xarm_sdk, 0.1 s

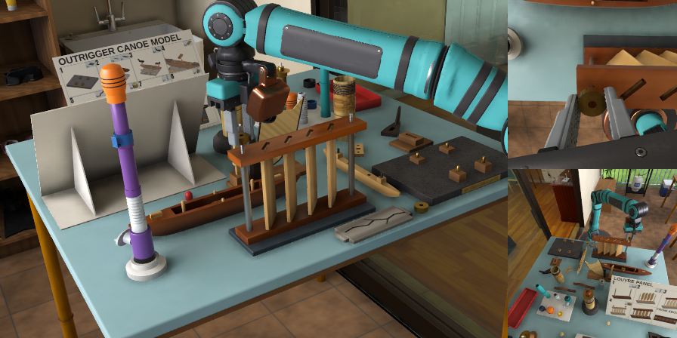R 445 560 240, 0 0 -100, 55 -84 0, 29. Camera -693 697 724, 89 -12 -44, -17 -98 -7
arm.set_servo_cartesian([444.6, 560.0, 239.8, -179.9, -0.3, 33.2])
arm.set_gripper_position(223)

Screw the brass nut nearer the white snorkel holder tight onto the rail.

arm.set_servo_cartesian([444.9, 560.7, 233.3, -179.9, -0.3, 33.2])
arm.set_gripper_position(0)
